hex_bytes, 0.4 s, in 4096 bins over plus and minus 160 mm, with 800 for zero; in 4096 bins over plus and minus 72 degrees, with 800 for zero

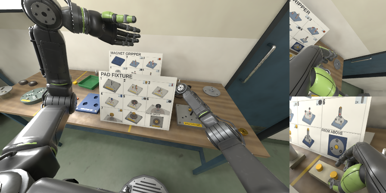R 72 491 548, -74 68 -3, -9 -5 99, 17, tips 16 24 124, 15 69 126, 7 44 74, -10 41 66, -21 39 59. L -32 55 387, 99 7 -8, -4 -42 -91, 96, tips 15 12 123, 21 -106 124, 4 -106 125, -13 -107 122, -28 -104 102. Base. Head 10 44. Camera 1429, 0 69 72, 100 0 0

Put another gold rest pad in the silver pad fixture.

7E37F9835800800800D1E7F28018008008008008008008008008008008008008008007FE7FC800800800000800800800800800800800800800800800800800800800800800800800800
